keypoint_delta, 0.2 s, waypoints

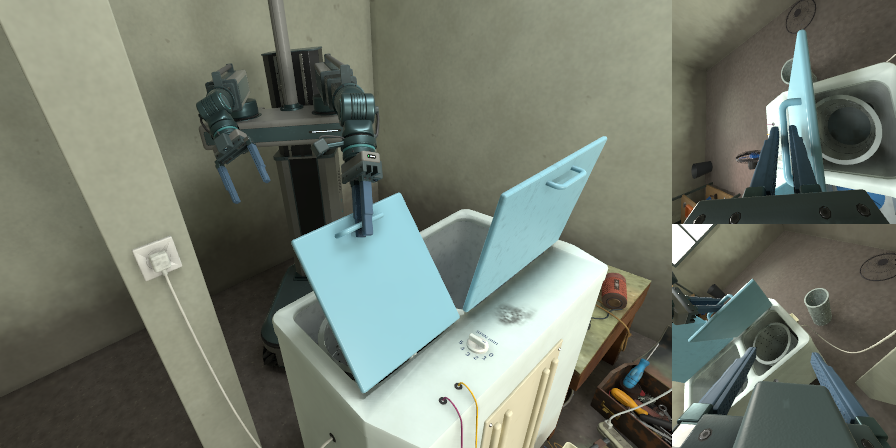R -229 305 764, 37 66 -65, -87 49 0, 80. L 19 331 572, -3 77 -63, -52 53 67, 13. Camera 1368, -5 48 88, 100 10 0

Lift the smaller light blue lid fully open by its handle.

R501499498499503502498501503 L539499485435484508431500512
